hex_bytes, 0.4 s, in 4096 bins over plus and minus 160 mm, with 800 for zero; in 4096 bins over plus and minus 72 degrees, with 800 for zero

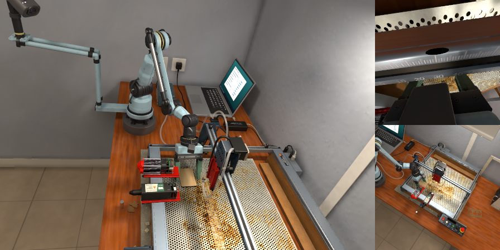R 114 719 665, 10 89 -44, 98 0 22, 74. Camera 752, 9 58 81, 99 -16 0

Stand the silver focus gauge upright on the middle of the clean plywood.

7FF7BA6607F280583F376
